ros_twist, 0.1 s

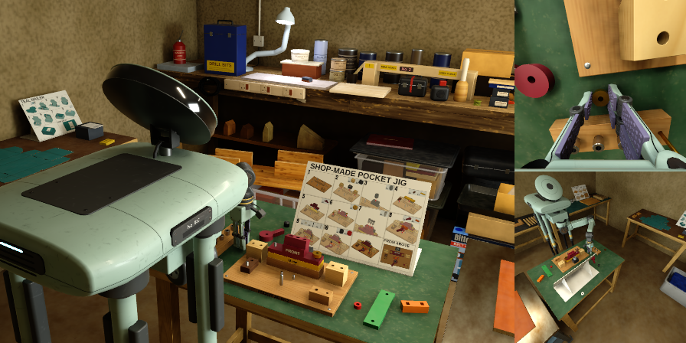R 633 81 863, 0 0 -100, -99 11 0, 26. Base. Camera -629 -658 1691, 82 45 -36, 49 -87 2

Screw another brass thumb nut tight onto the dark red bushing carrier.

twist: {linear: {x: -0.044, y: 0.008, z: 0.090}, angular: {x: -0.01, y: 0.00, z: 0.17}}
gripper: {position: 0.000}
cmd_vel: {linear: {x: 0.000, y: 0.000}, angular: {z: 0.00}}
